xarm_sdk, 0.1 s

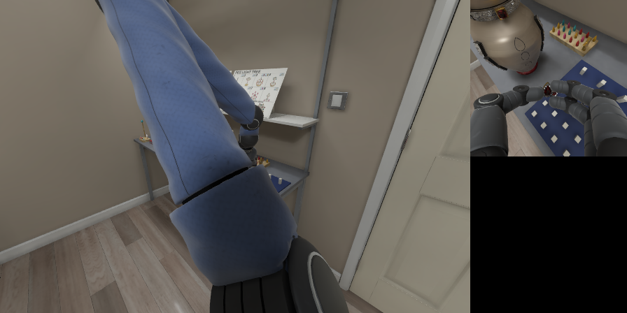R 311 -920 890, 27 -63 -73, -95 -29 -10, 8, tips 0 -19 159, 15 12 160, -15 12 161. Base. Head -72 22. Camera 82 -95 1284, 28 -88 -38, -95 -31 0
arm.set_servo_cartesian([311.1, -920.3, 890.1, -172.0, -42.4, -78.3])
arm.set_gripper_position(47)
arm.move_thumb(0.0, -19.3, 158.6)
arm.move_index(15.2, 11.7, 160.5)
arm.move_middle(-15.2, 11.7, 160.5)
base.move(0.0, 0.0, 0.0)
head.move(-72.2, 22.3)

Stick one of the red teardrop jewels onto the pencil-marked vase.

arm.set_servo_cartesian([336.5, -940.6, 904.4, -173.0, -52.8, -66.6])
arm.set_gripper_position(0)
arm.move_thumb(0.0, -15.3, 156.6)
arm.move_index(15.2, 8.2, 158.5)
arm.move_middle(-15.2, 8.2, 158.5)
base.move(0.1, 0.1, 0.0)
head.move(-72.1, 22.4)
